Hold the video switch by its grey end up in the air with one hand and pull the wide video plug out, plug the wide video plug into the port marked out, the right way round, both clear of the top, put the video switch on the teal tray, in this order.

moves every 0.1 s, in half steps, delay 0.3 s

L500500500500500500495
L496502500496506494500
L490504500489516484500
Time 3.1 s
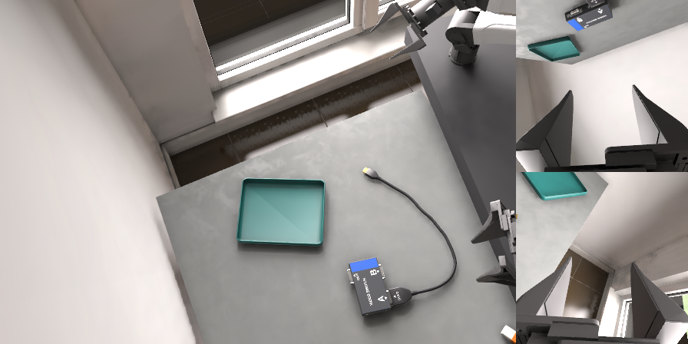C563 R543768464416545469447446566075 L569767329415553503490490401075

L478508501483530475500
L464514500481542467500
L450526496484552463500
L438540493490560462500
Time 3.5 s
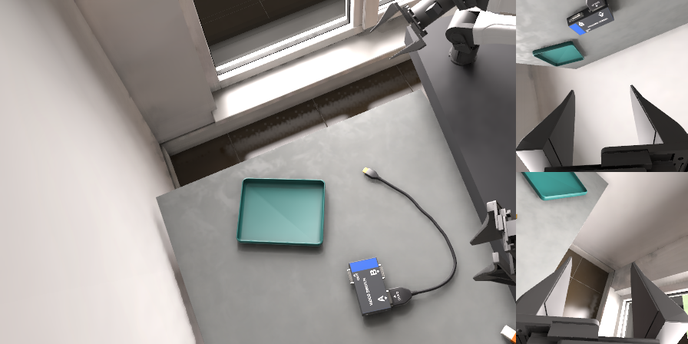C563 R543768464416545469447446566075 L568767329419558506484487402070

L429552489499564466500
L423562483505566470500
L421568479511568476500
L419572473515570481500
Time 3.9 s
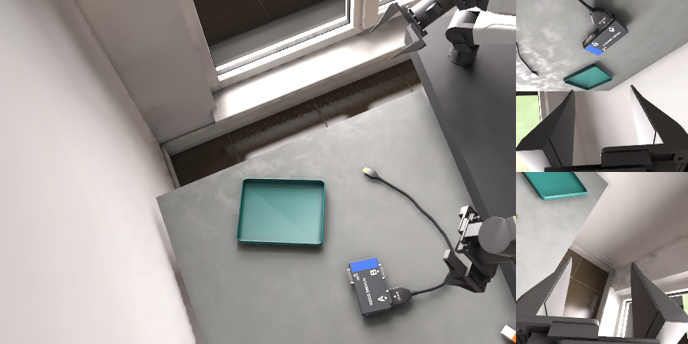C563 R543768464416545469447446566075 L556774328442577526445486418070

L421572473520568489500
L423572473522566497500
L431570479520558505500
L443568488518546509500
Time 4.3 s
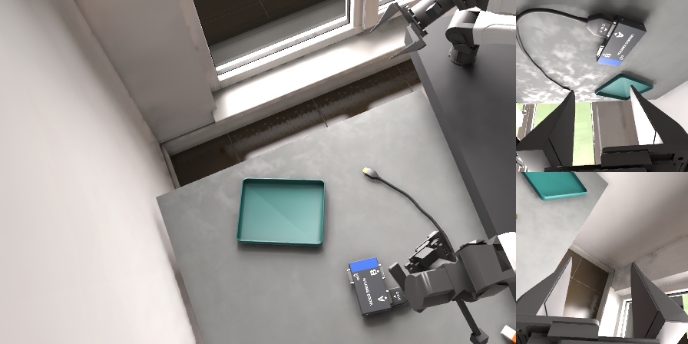C563 R543768464416545469447446566075 L541786323470580552414500449070

L460564500514532507500
L472560509510522508500
L482544511
hold
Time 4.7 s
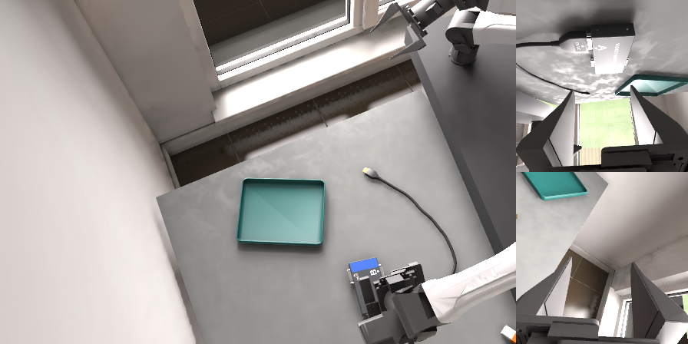C563 R543768464416545469447446566075 L530799321486572568402501479070

hold
hold
L489526518506498500500
L481550531510496498500
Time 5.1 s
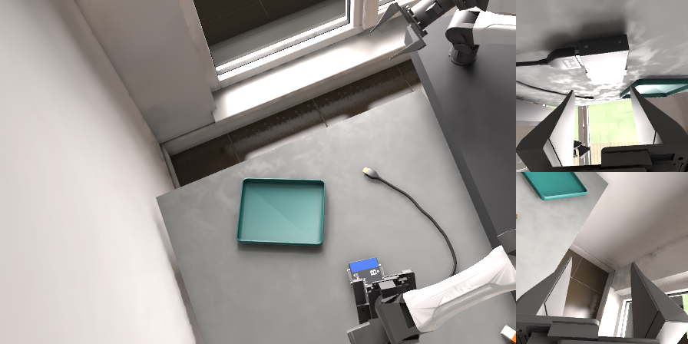C563 R543768464416545469447446566075 L528804322488571570401500483070

L483554531510496498500
L489542518
L494526510504498500500
hold
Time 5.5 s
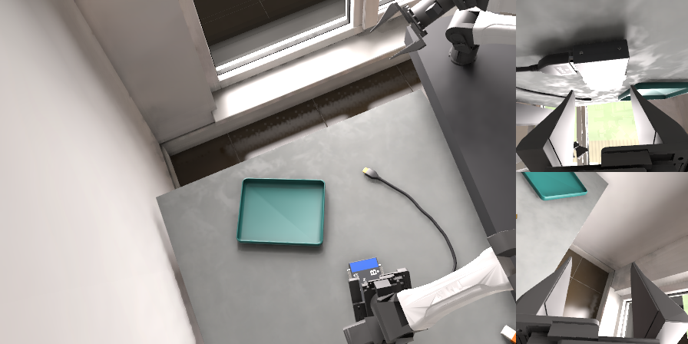C563 R543768464416545469447446566075 L525811325487568572402501481070

L500504504
hold
L500502502
L500504498
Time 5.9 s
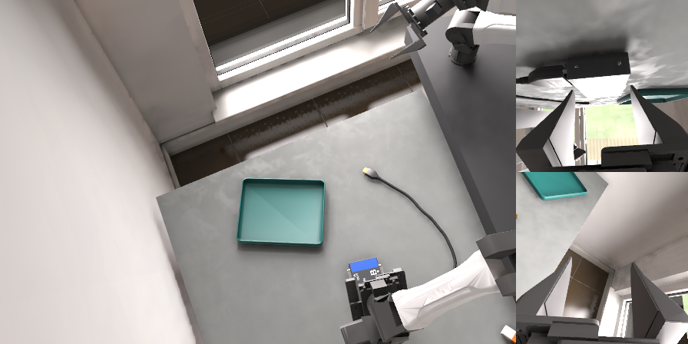C563 R543768464416545469447446566075 L525814326487568573402501481070

L500506494
L498508498
L498512502
L498514504
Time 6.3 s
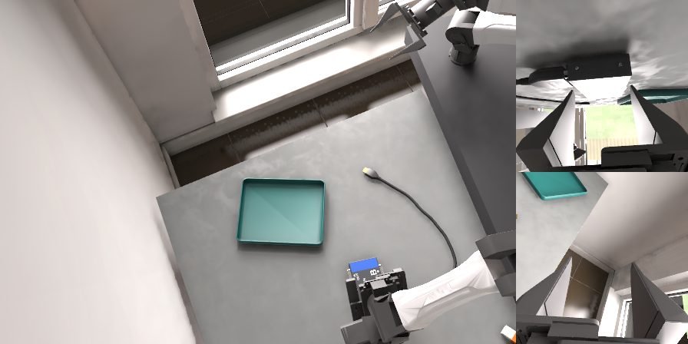C563 R543768464416545469447446566075 L525814326487567573402502481070

L500514502
hold
hold
L500506502500500498460
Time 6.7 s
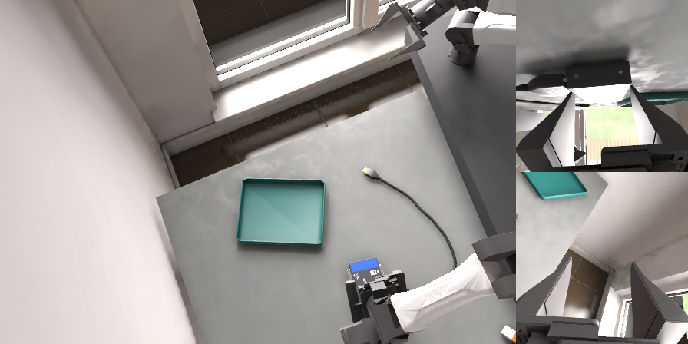C563 R543768464416545469447446566075 L525816326487567573402502481070

L500506500500500498460
L500504498498500500460
L500504500498500502490
L500506498498500500490
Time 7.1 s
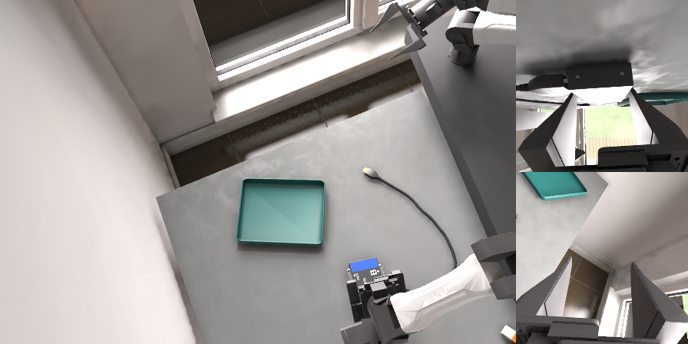C563 R543768464416545469447446566075 L525817326487567573402503480064

L500506498498500500490
hold
hold
hold
hold
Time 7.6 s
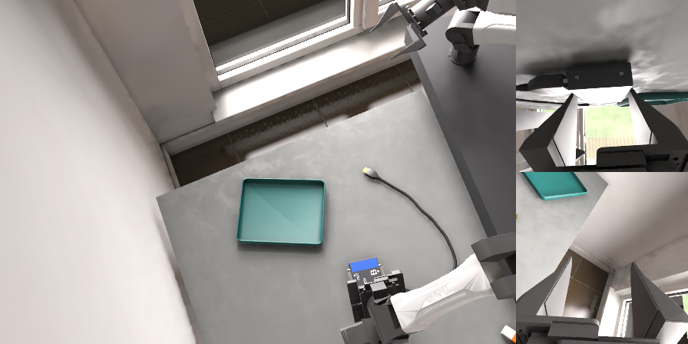C563 R543768464416545469447446566075 L525816326487567573402502480064

R500500500500500500483 L500468494506492496500
L502430492514482491500
L510392490522470489500
R500496496500498500500 L520378489527460487500
R493476482500484500500 L527372487532454489500
R485454465500470500500 L531370487534450491500
R476446443500452496500 L538366488534446493500
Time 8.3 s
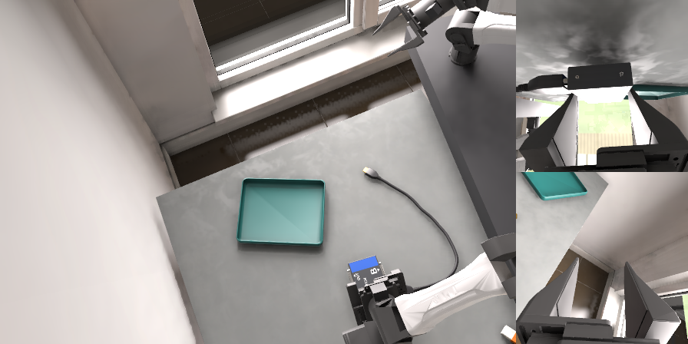C563 R543768464416545469447446566058 L526807324483564575404508472064

R471452423498436492500 L544364492534442493500
R466468403497428488500 L546364494534440495500
R463482391499426486500 L544368494532438497500
R463492377499426486500 L536372492528434501500
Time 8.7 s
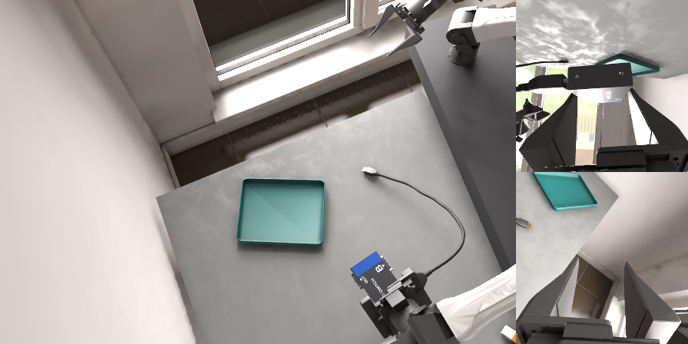C563 R539761457425547453433448553058 L532782319460553575421521443064

R463496371497428488500 L524382493522432505500
R463498371496436492500 L506400498514430509500
R461498372494442496500 L486420505507430516500
R462498369492448498500 L465448515497432522500
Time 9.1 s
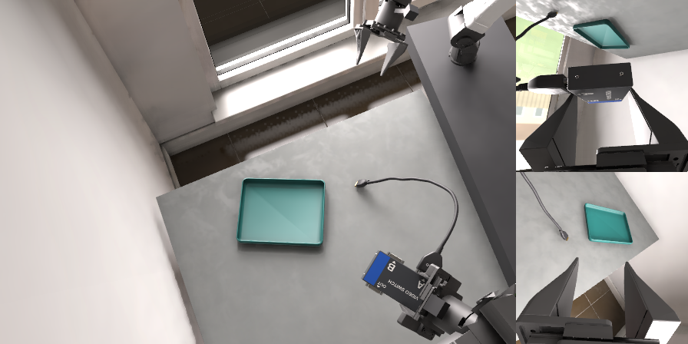C563 R532758440453552428414454523058 L539763317436545562447532422064

R464496367492452500500 L449474530487434527500
R468496365490454504500 L438506549477436529500
R472502369488458504500 L435528563469438529500
R478508369488462506500 L437544571465440525500
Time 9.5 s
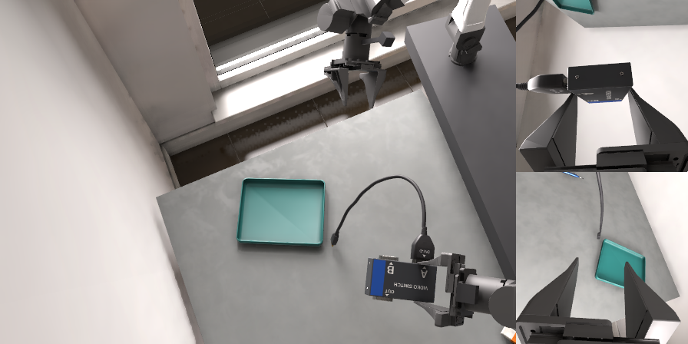C563 R524759416484552416410458491058 L538750317412539528485533407064

R480512369486464507500 L443546572465442521500
R485518371486468509500 L453540564471448515500
R487524378486472509500 L458530554477454513500
R492532394488476508500 L466520539482460511500
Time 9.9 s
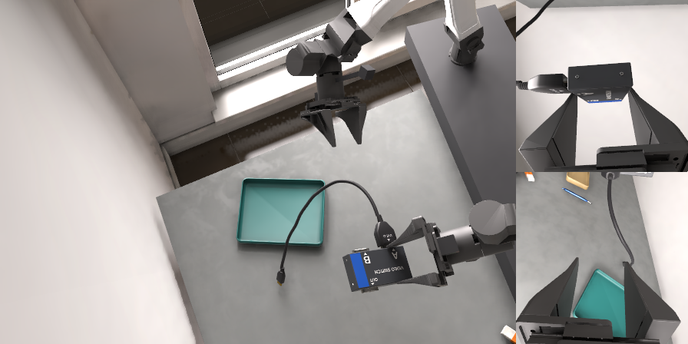C563 R517759388508545411417453469058 L527760328407529479525511404064

R500536410490480506500 L471512529488468510500
R503538430 L481500517494480510500
R504534448496492504500
R503524470 L492484502504494512500
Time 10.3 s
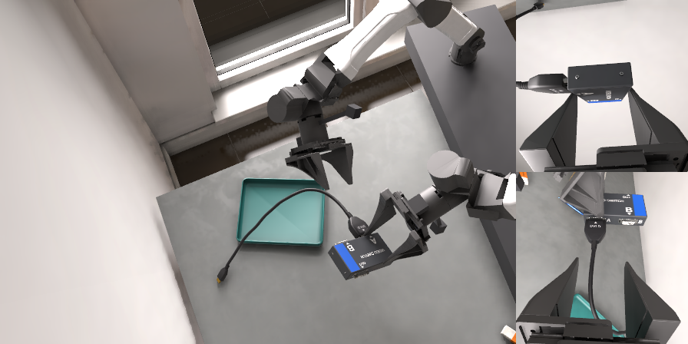C563 R514763366520538410425447461058 L522769337416521450550493413064

hold
hold
L492482500
R504508500
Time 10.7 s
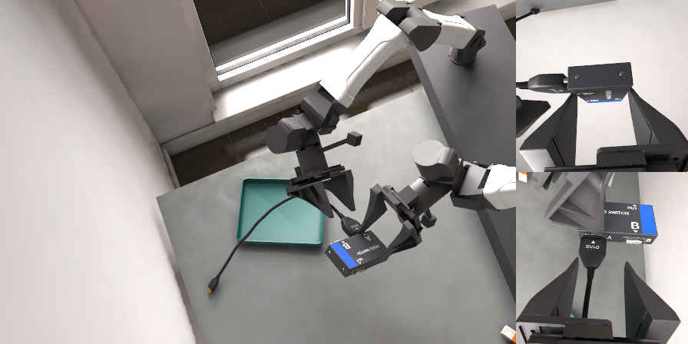C563 R514768357524536410428444459058 L521771339418520446554491416064

R514510491496496496500
R525516481490492496500
R525518473488492499500
R515518469492494500500
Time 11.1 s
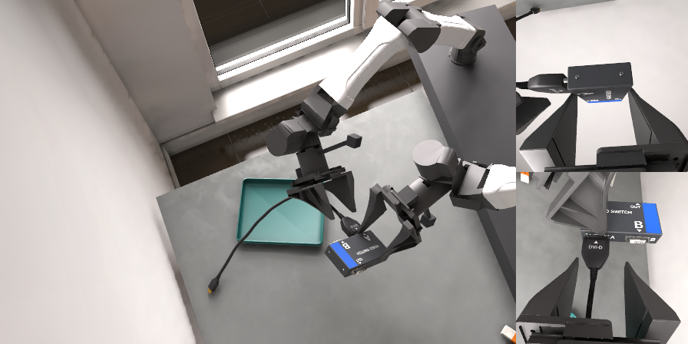C563 R515768357524535410429442459058 L520771339418520446554491416064

R507518472
R505516478498498500500
R503510486
hold
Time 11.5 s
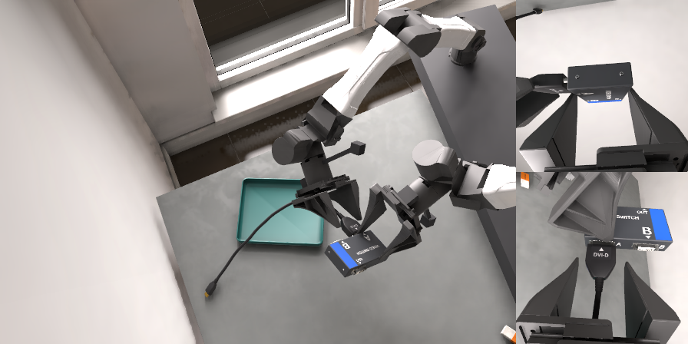C563 R518771352527530409431440460058 L521771339419520445554491416064

hold
hold
hold
R500498496498500504460
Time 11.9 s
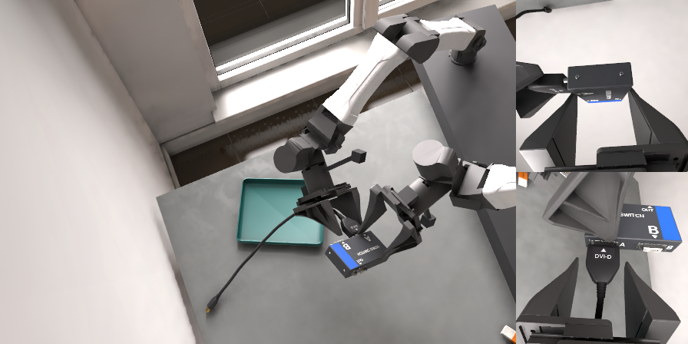C563 R518773350527530409431440460058 L521771338419520445554491417064

R502496496496500508460
R502496498496500508460
R502498498496500506490
R500498498498498506490
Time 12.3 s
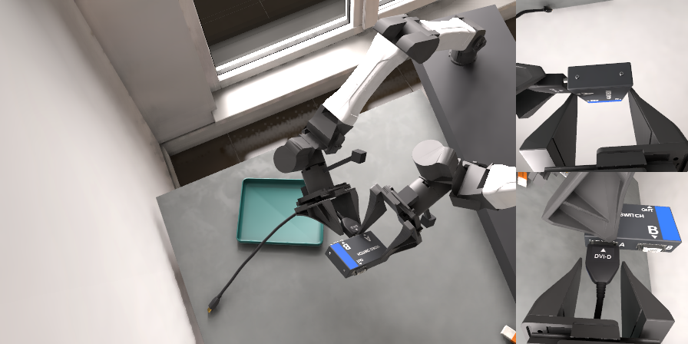C563 R518772349527529408432439460039 L521771338419519445555491417064

R500498498498498506490
hold
R502498498
hold
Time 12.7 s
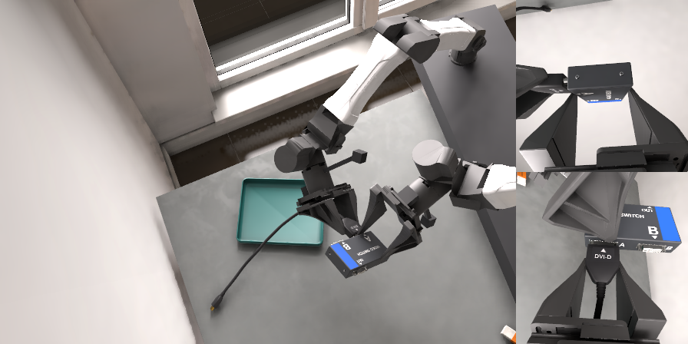C563 R518772350527530408432439460038 L521770338419519445555491417064

hold
R492504500500502504500 L505488486498490504500
R484508503502506506500 L519492467490480500500
R480512503504510506500 L532494453482474495500
R474516505504512506500 L544494442476468491500
R468518509506514504500 L551492434472462489500
R462518510508516506500 L559488423467458485500
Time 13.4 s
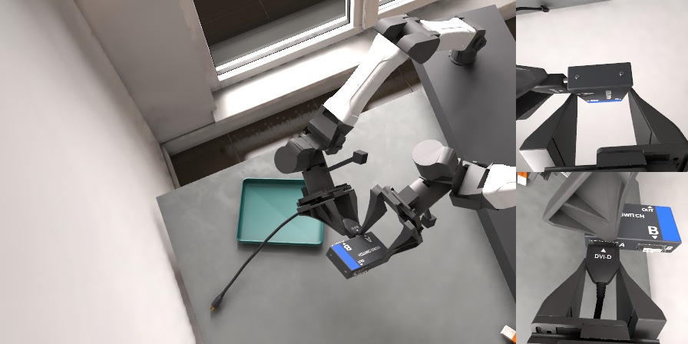C563 R518773350526530408432439460038 L521771337420519443556489418064

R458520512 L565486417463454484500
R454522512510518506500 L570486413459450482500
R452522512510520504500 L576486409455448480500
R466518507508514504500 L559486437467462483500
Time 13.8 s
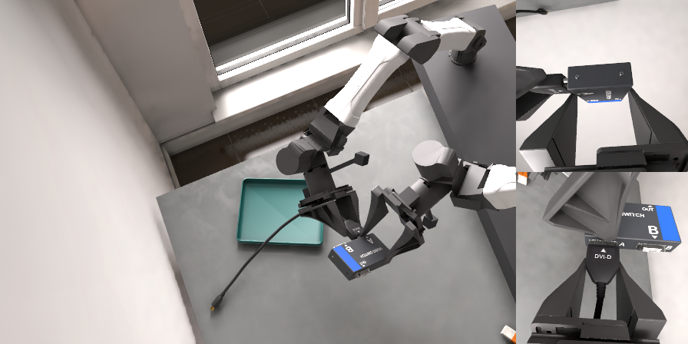C563 R517774350525531408431439461038 L522771336421519441557487419064

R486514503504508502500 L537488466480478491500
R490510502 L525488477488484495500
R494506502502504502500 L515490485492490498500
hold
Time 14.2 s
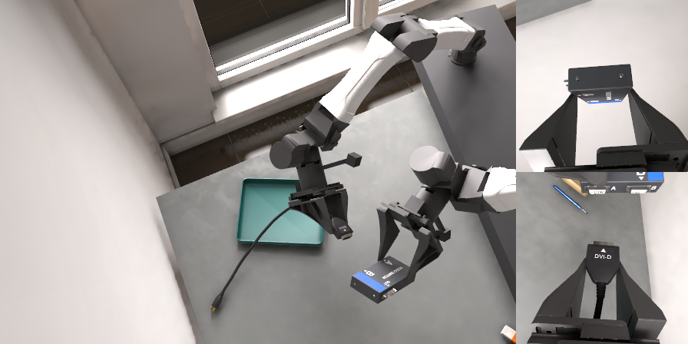C563 R511777352516536408429439464038 L532770324439513422571466438064

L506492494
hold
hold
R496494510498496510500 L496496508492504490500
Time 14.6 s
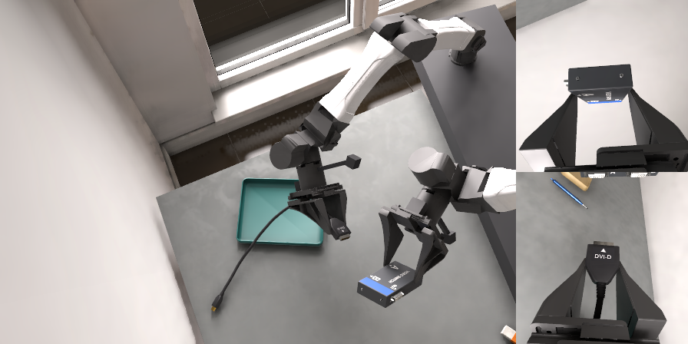C563 R510778352515537408428440464038 L534770323441512420572463441064

R493492520497492518500 L493500522485514475500
R493488530495488530500 L489502534476522461500
R494486536494486538500 L488500543472528453500
R494484544492482544500 L488500547466530449500
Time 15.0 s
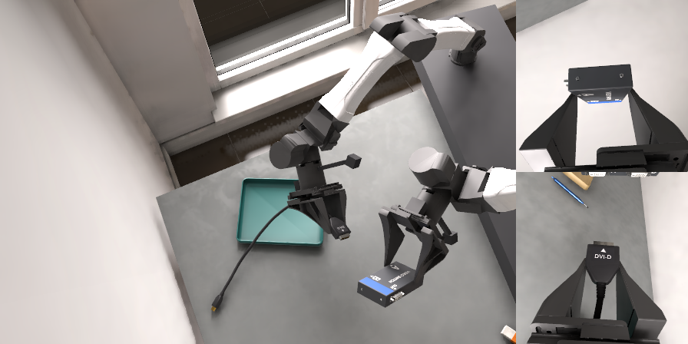C563 R510778353515537408431438463038 L534770324440512421569458441064

R494486548492480544500 L490498550464532447500
R494486548492480544500 L490498550462534448500
R494484546492480546500 L488500551460536448500
R494482546490480546500 L488502551458536450500
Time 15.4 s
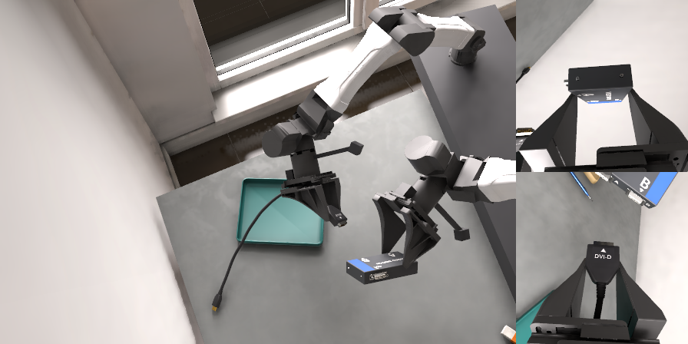C563 R508777361514539409454421459038 L531771333429520432535426442064

R494484546490480544500 L490502550456536452500
R492484546490480544500 L492500550456536452500
R492486546490480544500 L492500550454536454500
R492486544492480544500 L492500552454538456500
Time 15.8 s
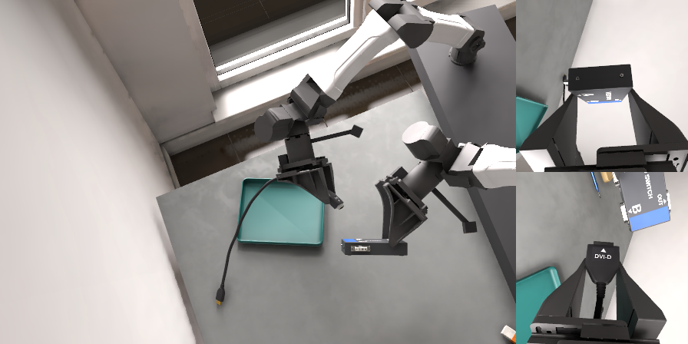C563 R507776370514539409482411459038 L530773343422528444495408460064

R492486544492482544500 L492502552452538456500
R492486542492484542500 L494502554452540458500
R492488540494484542500 L494500556452540460500
R494496536496484538500 L494500556454540462500
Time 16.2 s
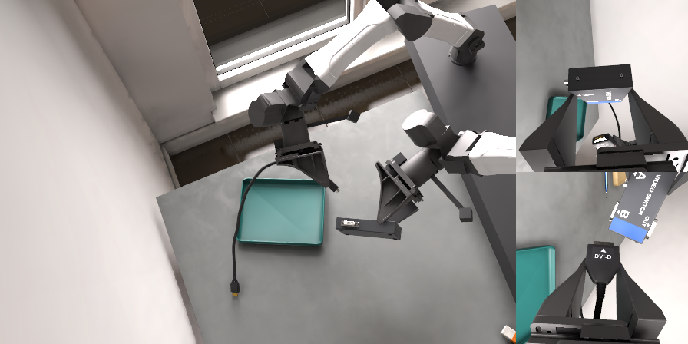C563 R505775379513540409512409461038 L528774353419538454461408493064

R495502528497488534500 L496502554457538466500
R499502514497490528500 L498504550461536470500
R504502502497492522500 L498502544465532475500
R506504494497496514500 L498500538471526481500
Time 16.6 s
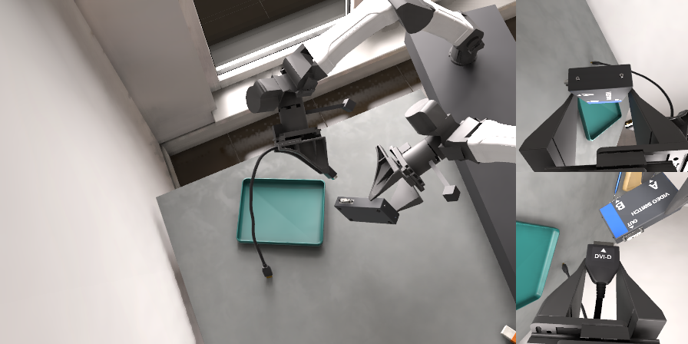C563 R504775385511542410536414465038 L528775363420547464442425531064

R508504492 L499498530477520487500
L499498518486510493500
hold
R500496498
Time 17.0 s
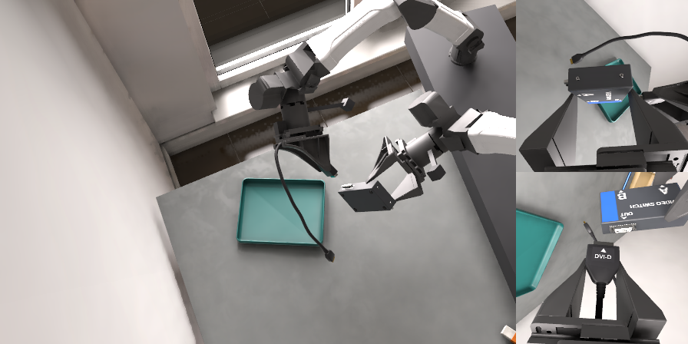C563 R505777385510542410545417466038 L528777371421553469440442554064

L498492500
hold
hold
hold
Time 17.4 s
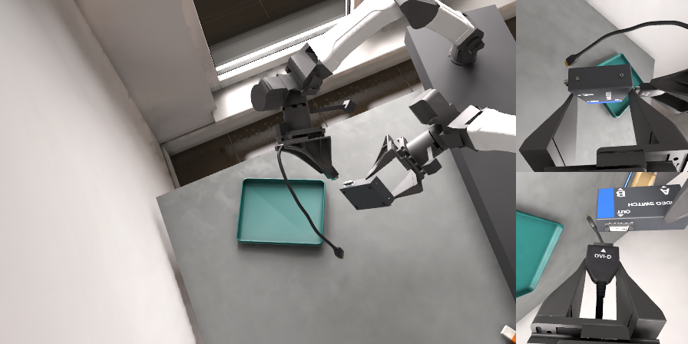C563 R506777385510542410545417467038 L528777372422554469439444556064

hold
hold
hold
hold
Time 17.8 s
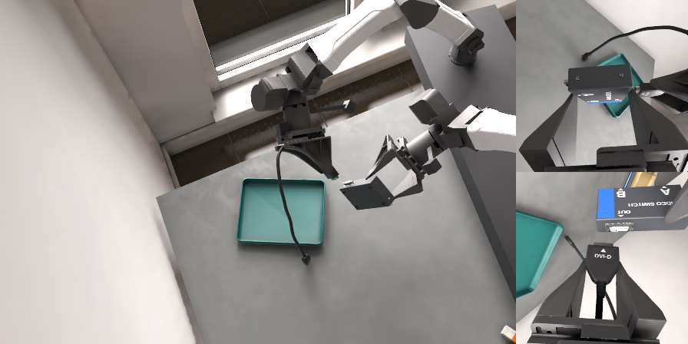C563 R506777385510542410545417467038 L528777372422554469439444557064

hold
hold
hold
hold
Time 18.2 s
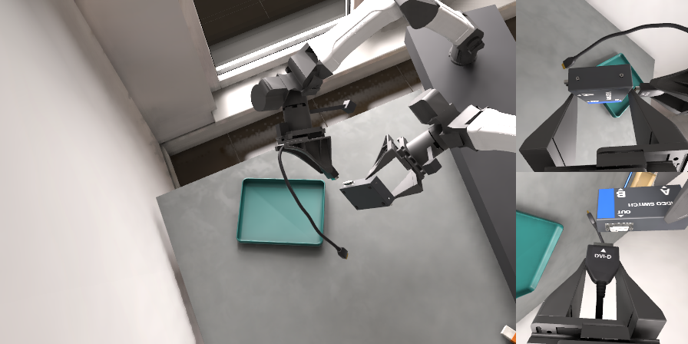C563 R506777385510542410545417467038 L528777372422554469439444557064

hold
hold
hold
hold
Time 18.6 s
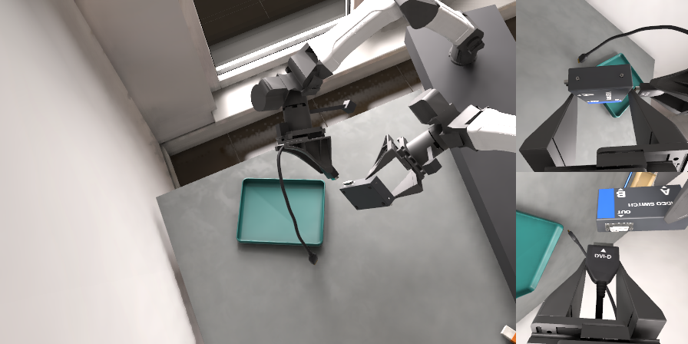C563 R506777385510542410545417467038 L528777372422554469439444557064

hold
hold
hold
hold
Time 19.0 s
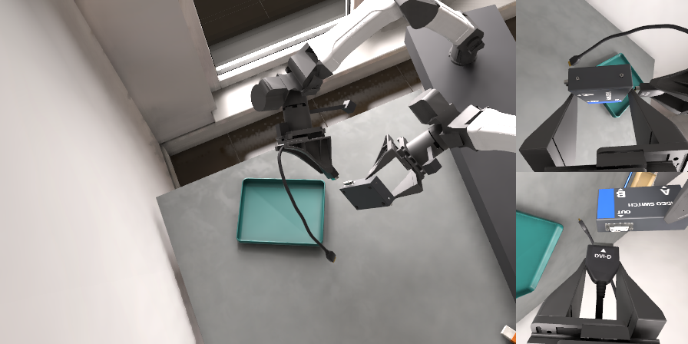C563 R506777385510542410545417467038 L528777372422554469439444557064

hold
hold
hold
hold
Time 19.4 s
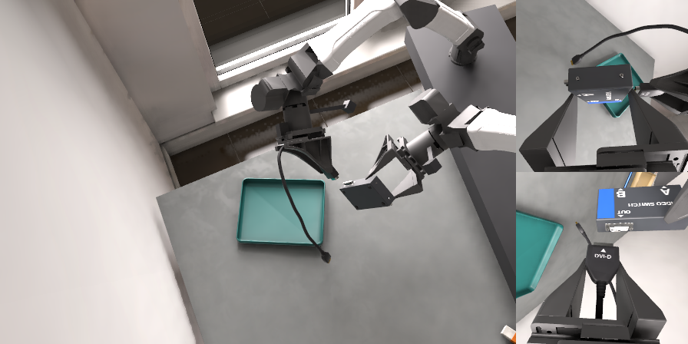C563 R506777385510542410545417467038 L528777372422554469439444557064

hold
hold
hold
hold
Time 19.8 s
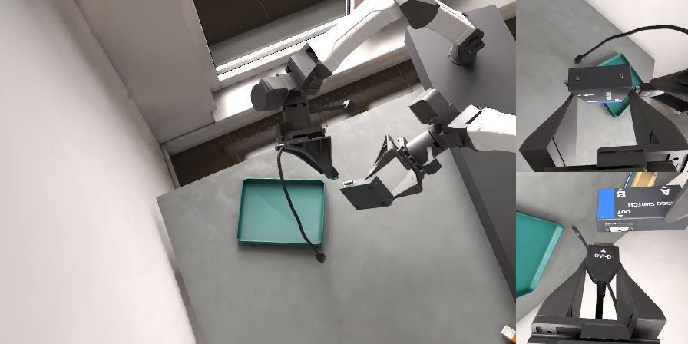C563 R506777385510542410545417467038 L528777372422554469439444557064

hold
hold
hold
hold
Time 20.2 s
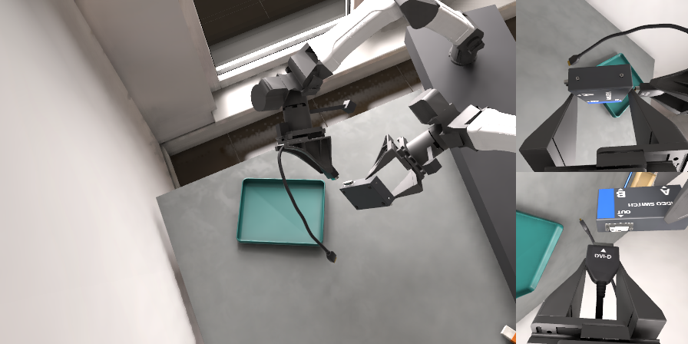C563 R506777385510542410545417467038 L528777372422554469439444557064

hold
hold
hold
hold
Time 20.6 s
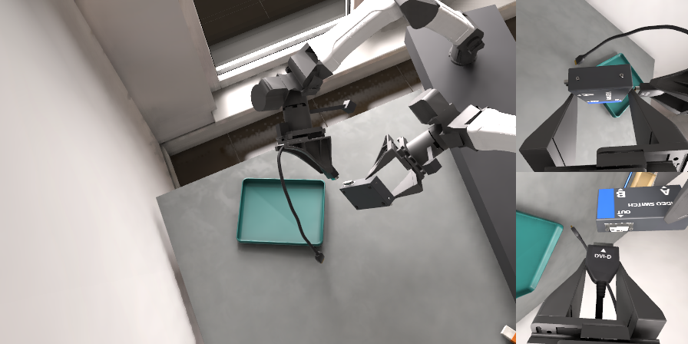C563 R506777385510542410545417467038 L528777372422554469439444557064

hold
hold
hold
hold
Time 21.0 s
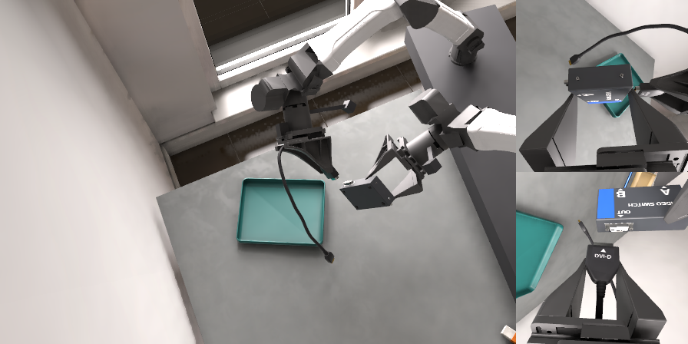C563 R506777385510542410545417467038 L528777372422554469439444557064

hold
hold
hold
hold
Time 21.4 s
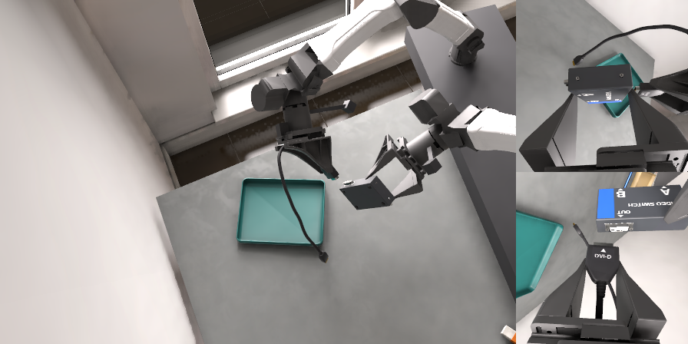C563 R506777385510542410545417467038 L528777372422554469439444557064

hold
hold
hold
hold
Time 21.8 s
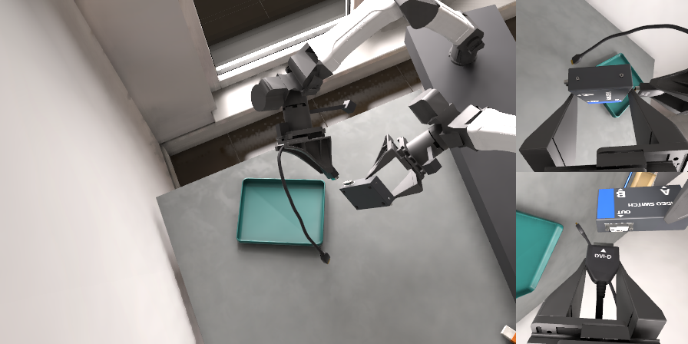C563 R506777385510542410545417467038 L528777372422554469439444557064

hold
hold
hold
hold
